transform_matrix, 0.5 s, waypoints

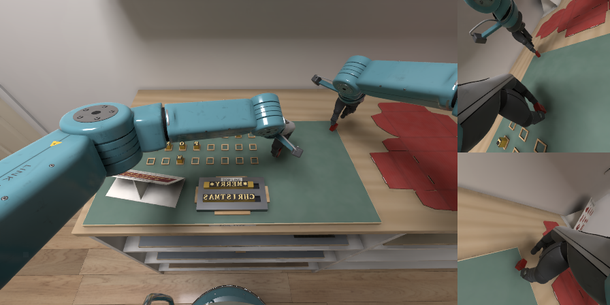R 642 -369 73, 0 0 -100, 58 -81 0, 23, tips 15 21 124, 15 73 125, 7 44 75. L 517 -148 62, 0 0 -100, -79 61 0, 8, tips 15 -30 125, 15 -63 126, 7 -44 71. Base. Head 0 52. Camera 143 0 519, 62 0 -78, 0 -100 0
right matrix: 0.815 0.580 0.003 0.642 0.580 -0.815 -0.002 -0.369 0.001 0.003 -1.000 0.073; gripper: 0.023; thumb: 0.015 0.021 0.124; index: 0.015 0.073 0.125; middle: 0.007 0.044 0.075
left matrix: -0.607 -0.795 -0.004 0.517 -0.795 0.607 -0.002 -0.148 0.004 0.002 -1.000 0.062; gripper: 0.008; thumb: 0.015 -0.030 0.125; index: 0.015 -0.063 0.126; middle: 0.007 -0.044 0.071
base: 0.000 0.000 0.000
head: -0.002 0.900

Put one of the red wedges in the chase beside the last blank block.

right gripper: 0.022; index: 0.015 0.072 0.125; middle: 0.006 0.043 0.074
left matrix: -0.145 -0.978 -0.150 0.438 -0.989 0.145 0.013 -0.096 0.009 0.151 -0.989 0.086; gripper: 0.000; thumb: 0.015 -0.039 0.123; index: 0.016 -0.055 0.124; middle: 0.007 -0.044 0.066
head: -0.005 0.900
